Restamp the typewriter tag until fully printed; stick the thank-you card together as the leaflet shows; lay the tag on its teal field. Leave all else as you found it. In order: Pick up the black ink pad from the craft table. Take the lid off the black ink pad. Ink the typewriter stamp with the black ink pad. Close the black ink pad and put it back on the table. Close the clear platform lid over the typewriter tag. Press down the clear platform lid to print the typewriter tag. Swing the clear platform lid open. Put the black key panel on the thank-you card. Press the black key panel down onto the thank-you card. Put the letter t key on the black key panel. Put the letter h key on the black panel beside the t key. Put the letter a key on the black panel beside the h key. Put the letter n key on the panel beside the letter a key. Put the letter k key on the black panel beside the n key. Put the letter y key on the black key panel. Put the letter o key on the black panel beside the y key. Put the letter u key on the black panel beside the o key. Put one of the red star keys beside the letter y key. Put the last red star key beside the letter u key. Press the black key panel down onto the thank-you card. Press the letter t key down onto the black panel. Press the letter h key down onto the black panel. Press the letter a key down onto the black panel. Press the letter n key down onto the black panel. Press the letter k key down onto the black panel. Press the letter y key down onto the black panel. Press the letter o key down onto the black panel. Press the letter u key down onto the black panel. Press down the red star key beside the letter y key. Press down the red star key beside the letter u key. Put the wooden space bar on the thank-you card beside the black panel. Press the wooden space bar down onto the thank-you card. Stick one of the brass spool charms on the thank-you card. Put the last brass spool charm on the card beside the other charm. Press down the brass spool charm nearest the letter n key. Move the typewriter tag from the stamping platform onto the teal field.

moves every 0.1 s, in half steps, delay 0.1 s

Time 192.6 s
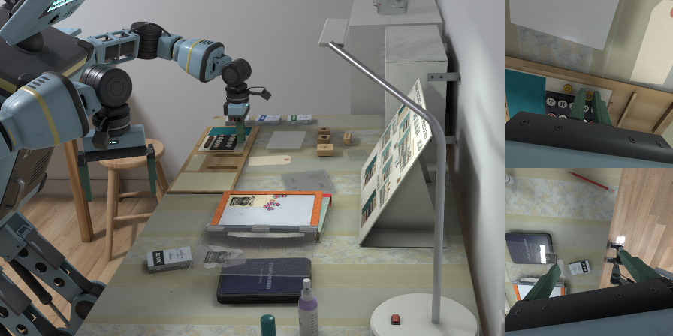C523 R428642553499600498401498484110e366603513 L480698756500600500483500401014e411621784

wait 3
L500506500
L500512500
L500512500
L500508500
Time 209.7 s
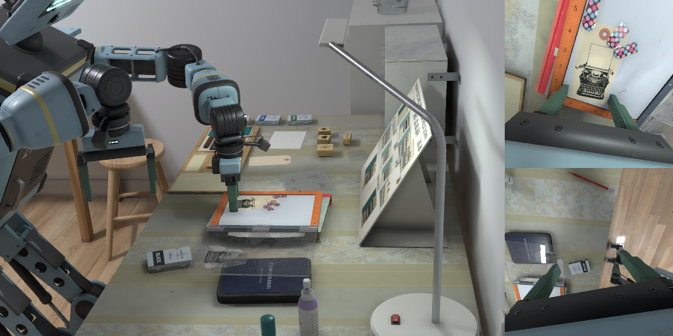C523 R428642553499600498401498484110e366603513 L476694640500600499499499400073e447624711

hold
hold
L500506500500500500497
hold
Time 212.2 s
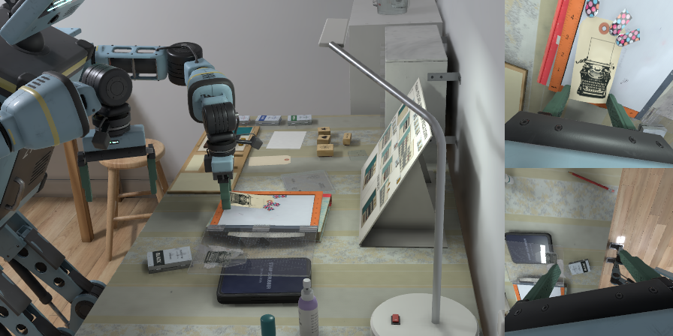C523 R428642553499600498401498484110e366603513 L471692640500600499499499400066e447623714

L466494501
L475486501
L481478501e501480504
L487472500
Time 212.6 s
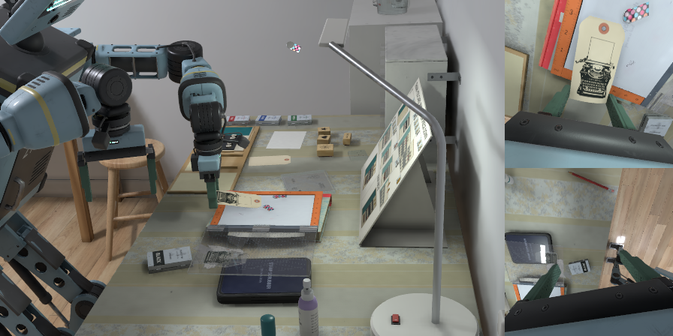C523 R428642553499600498401498484110e366603513 L463691641500600499499499400066e447622716

L492468500
L496470499
L500478500
L500488500
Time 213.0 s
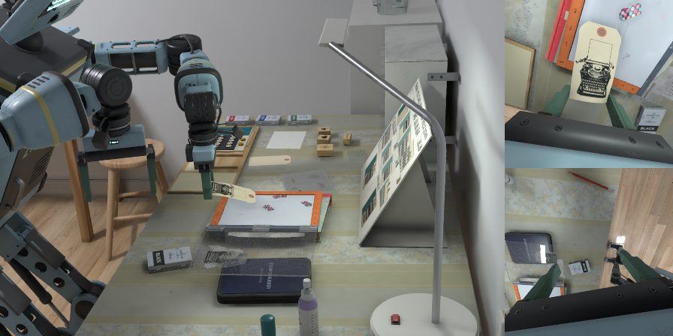C523 R428642553499600498401498484110e366602513 L461684641500600499499499400066e448618717

hold
hold
hold
L499500518
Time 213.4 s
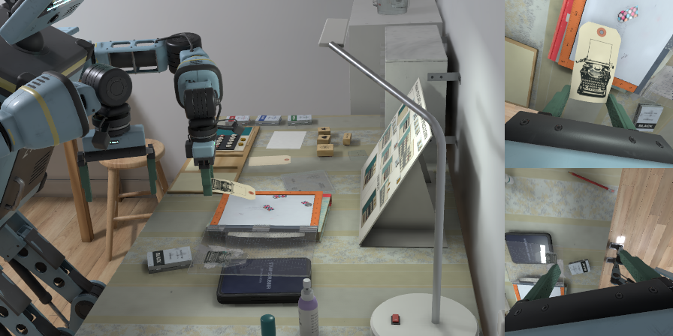C523 R428642553499600498401498484110e366603513 L461682641500600499499499400066e448617717

L498500541500502500500
L500500573500504500500
L499500596500506500500e488492592
L498500608500506500500e480490598
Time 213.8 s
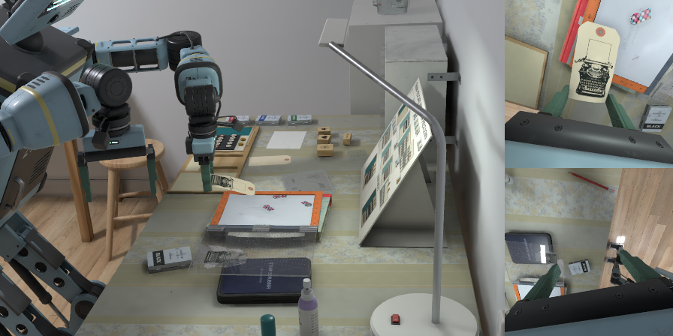C523 R428642553499600499401498484110e366603513 L461682649500600499497499400066e447617726

L498500608500506500500e472494602
L498502606499506502500e466498596
L496504607501506502500
L498502606
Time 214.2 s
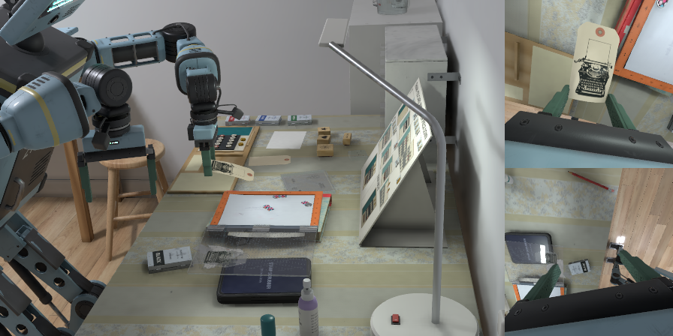C523 R428643553499600499401498484110e366603513 L461683673500600499492499400066e441616748

L498508608502504501500
L498504606500504500500
L498506606499504502500e438500578
L498506606e436494571
